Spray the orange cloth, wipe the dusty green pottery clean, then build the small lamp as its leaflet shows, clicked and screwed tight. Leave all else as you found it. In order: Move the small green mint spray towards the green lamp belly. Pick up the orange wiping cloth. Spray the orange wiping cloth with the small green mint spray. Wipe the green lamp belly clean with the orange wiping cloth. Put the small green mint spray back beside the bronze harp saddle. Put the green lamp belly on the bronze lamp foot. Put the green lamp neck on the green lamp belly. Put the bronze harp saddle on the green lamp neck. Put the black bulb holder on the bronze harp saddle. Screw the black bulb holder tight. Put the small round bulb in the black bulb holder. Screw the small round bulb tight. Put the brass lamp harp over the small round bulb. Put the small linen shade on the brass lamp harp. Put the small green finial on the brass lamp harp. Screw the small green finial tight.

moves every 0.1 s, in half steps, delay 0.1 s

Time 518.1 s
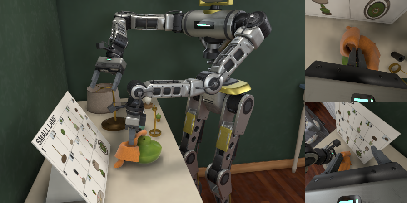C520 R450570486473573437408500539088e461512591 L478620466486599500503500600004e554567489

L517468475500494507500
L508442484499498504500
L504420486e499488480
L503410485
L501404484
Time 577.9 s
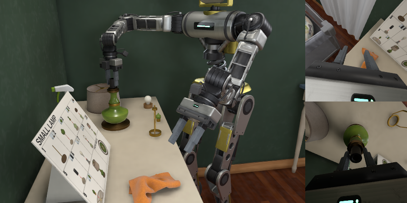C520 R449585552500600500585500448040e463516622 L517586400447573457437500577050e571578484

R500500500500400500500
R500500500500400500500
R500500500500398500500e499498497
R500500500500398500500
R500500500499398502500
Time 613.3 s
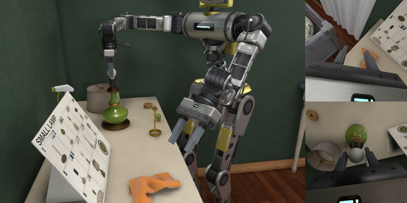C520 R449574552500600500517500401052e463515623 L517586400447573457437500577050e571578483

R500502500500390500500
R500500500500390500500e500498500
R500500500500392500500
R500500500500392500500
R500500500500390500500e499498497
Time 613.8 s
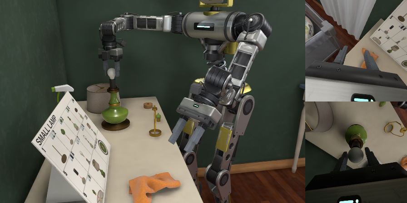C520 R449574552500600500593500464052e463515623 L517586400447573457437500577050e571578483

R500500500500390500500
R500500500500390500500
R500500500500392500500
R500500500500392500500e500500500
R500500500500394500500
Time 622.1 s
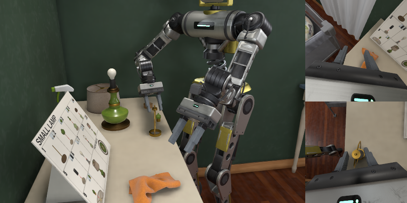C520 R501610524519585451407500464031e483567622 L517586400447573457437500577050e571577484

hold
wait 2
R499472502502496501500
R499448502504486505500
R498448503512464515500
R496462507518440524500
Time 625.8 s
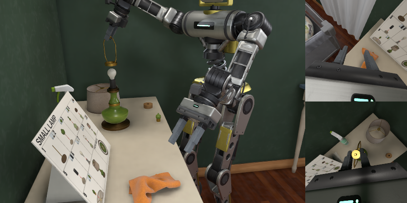C520 R447531553450585518534500594023e470482615 L517586400447573457437500577050e571577484

hold
R500500500
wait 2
R502502501
R500506500
R500510500
R500510500
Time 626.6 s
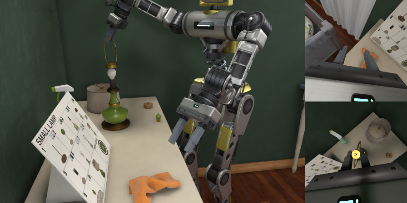C520 R447533553450585518534500594023e470483615 L517586400447573457437500577050e571577484

R500510500
R500508500
R500508500
R502510501
R500508500
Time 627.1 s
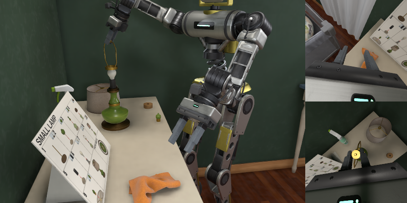C520 R447535553450585518534500594023e469484615 L517586400447573457437500577050e571577484

R500504500
hold
hold
R500502500
R500520500
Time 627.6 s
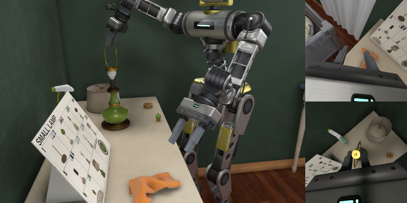C520 R447536553450585518534500594023e469484615 L517586400447573457437500577050e571577484

R500542500e496508495
R500552500
R501554498
R500556500
R500556500
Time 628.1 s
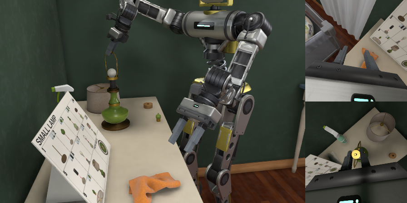C520 R447549553450585518534500594023e467487613 L517586400447573457437500577050e571577484

R500546500
R502534501
R502526501
R500524500
R500522500
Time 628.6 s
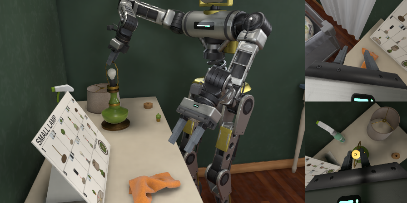C520 R447559553450585518534500594023e465492612 L517586400447573457437500577050e571577484

R500522500
R502520501
hold
R499510502
R501504503
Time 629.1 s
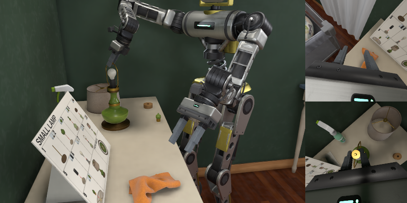C520 R447561553449584518533501594023e464493611 L517586400447573457437500577050e571577484

R501502503
hold
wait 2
R499502502501500498529
hold
hold
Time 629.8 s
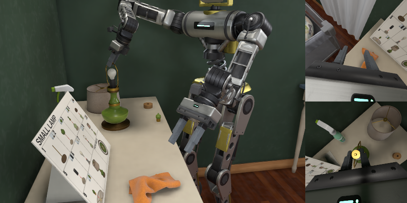C520 R447561553450585518533500594031e464493611 L517586400447573457437500577050e571577484

hold
R508488496e503486495
R519468493
R527452492500502500488
R530442491502504501500
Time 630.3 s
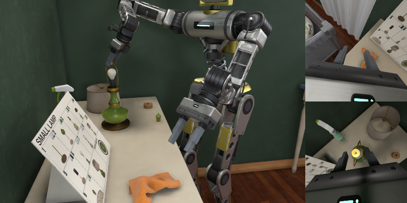C520 R449558552450585518533500594052e465491611 L517586400447573457437500577050e571577484

R506446509502512501500
R466460540502524501500
R435484562502528501500
R423514569501524503500e503520550
R424536567498520503500e503528550
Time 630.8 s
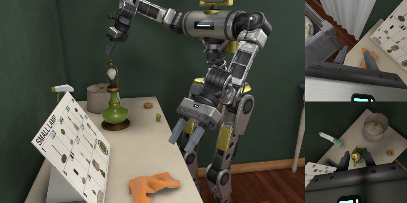C520 R445546559453584526547499588040e467489615 L517586400447573457437500577050e571577484

R428546565497518505500e502534544
R431556564497518505500e501540542
R436562563497516505500e499552540
R439566563497514505500e501558539
R442570562497514505500e502554533
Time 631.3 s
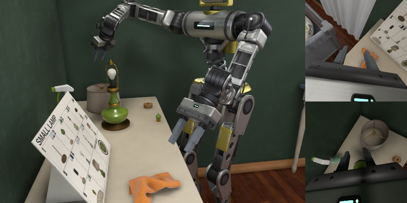C520 R426560576455584532562503578040e467499628 L517586400447573457437500577050e571577484

R447574561495512504500
R451576559494512506500
R454578558496512507500e505536518
R455580557495512504500e500536507
R460578553496510502500
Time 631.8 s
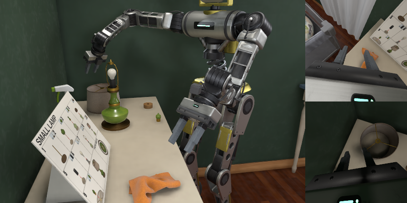C520 R411580593456583534571509570040e468511634 L517586400447573457437500577050e571577484

R467572545496508502500
R477560531496506502500
R488544514
R498528503
R501514498
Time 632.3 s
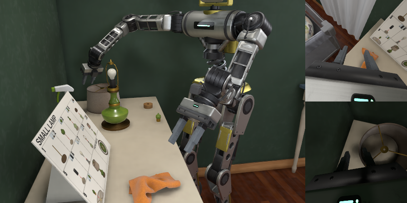C520 R403598604458583535576512564040e467517633 L517586400447573457437500577050e571577484

hold
hold
hold
R498520499
R498542496499500502500e496522488
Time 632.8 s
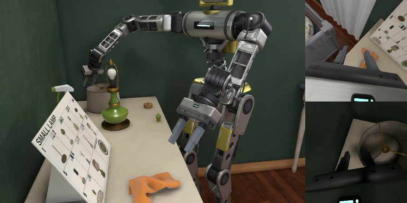C520 R403600604457583535576512564040e467518633 L517586400447573457437500577050e571577484

R498552496
R498550499
R500538500
R502526501
R500512500
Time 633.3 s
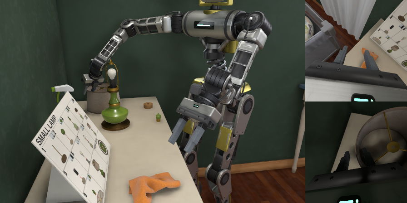C520 R403612603457583535576513564040e465524628 L517586400447573457437500577050e571577484

R500504500
hold
R500500500500500500460
hold
hold
hold
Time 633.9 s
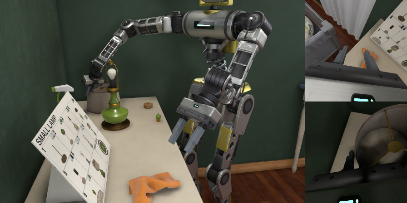C520 R403613603457583534576513564004e465524627 L517586400447573457437500577050e571577484

hold
R501500498500500500500
hold
R500500500
hold
R500494500500500500500
R501472498
R501446496503496499500
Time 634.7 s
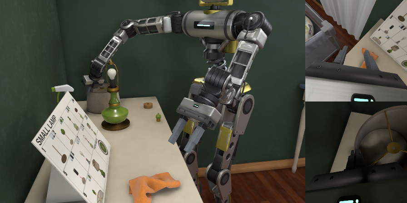C520 R403613603456583535575513564004e465524627 L517586400447573457437500577050e571577484

R503422485507486497500
R504406472512478493500
R507400464514472493500
R511398459514470493500
R514400457513470492500e503462502
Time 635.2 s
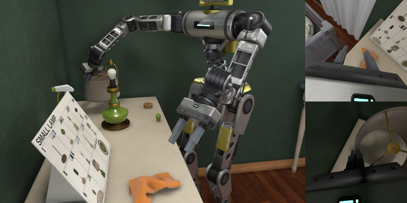C520 R404591597454582534565505576003e467517633 L517586400447573457437500577050e571577484

R517402453513472492500
R521402451513472492500
R524404449511472491500
R527408448508474491500
R531410446508474491500
